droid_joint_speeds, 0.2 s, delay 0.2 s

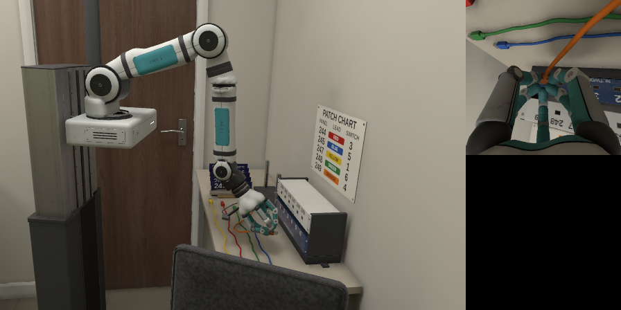R joints 2 60 117 12 -38 -51, 610 -55 90, 64 -16 -75, 65 63 42, 13, tips 0 -18 144, 20 -1 144, 7 9 141, -8 10 142, -12 -4 141. Torso joints 868. Base. Camera 500 -1167 651, -2 96 -27, 100 4 5

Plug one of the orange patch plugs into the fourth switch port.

[-0.06, 0.00, -0.02, -0.50, 0.03, -0.12, 0.93, 0.000, 0.000, 0.000, 0.000, 0.000, 0.000, 0.000, 0.000, 0.000, 0.005, 0.001, 0.000, 0.000, 0.000, 0.000, 0.000, 0.000, 0.000, 0.00]
